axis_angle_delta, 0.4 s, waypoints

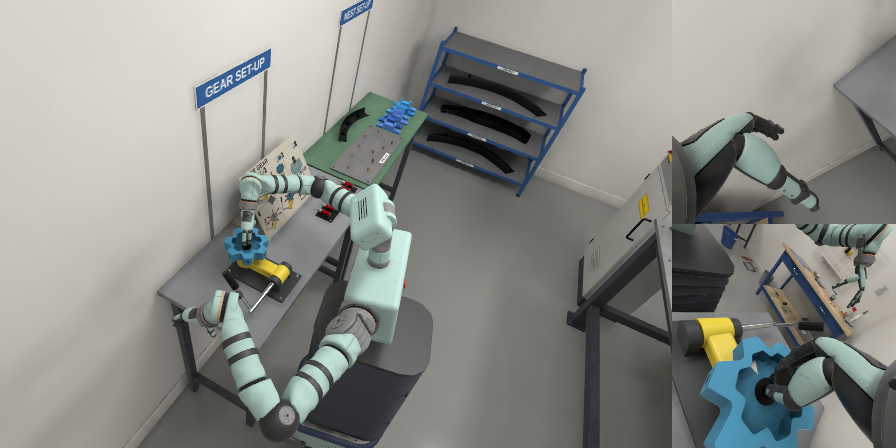R 506 -109 160, -2 1 -100, -19 98 1, 21, tips 15 24 103, 18 55 105, 4 61 105. L 473 332 247, 0 0 -100, -100 0 0, 81, tips 13 10 103, 18 -89 104, 3 -89 105. Base. Camera 98 860 1301, 8 -72 -69, -96 -25 15

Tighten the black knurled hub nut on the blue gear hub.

right position: 0.1 -0.1 -0.1; rotation: -0.19 -0.84 -0.51 1.6; gripper: 2.3; thumb: 0.0 -0.2 0.0; index: 0.0 0.0 0.0; middle: 0.0 0.1 0.0
left position: 0.6 0.1 -0.3; rotation: -0.29 0.96 -0.01 0.2
base: 0.0 0.0 0.0
